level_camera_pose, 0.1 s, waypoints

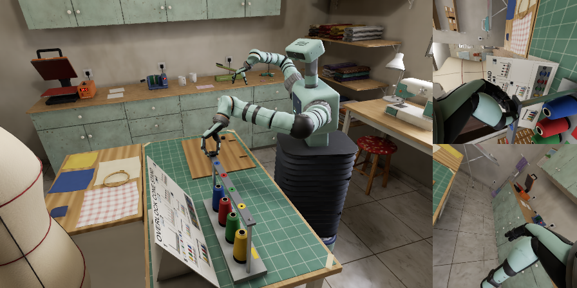R 141 465 1710, 0 100 1, -89 0 45, 81, tips 13 -10 103, 18 89 104, 3 90 105. L -34 491 823, 17 76 -62, 97 0 26, 19, tips 18 -24 104, 19 -57 106, 5 -54 106. Base. Camera 1607, -2 48 88, 100 4 0
R535616678500600501411500545081t500500500i500500500m500500500 L492623456517576438597500526019t500500500i500500500m500500500 B500500500

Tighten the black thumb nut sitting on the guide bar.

R535617678500600500410500544081 L492623456501576435600500501005t494483495i499514496m500512494 B501501500
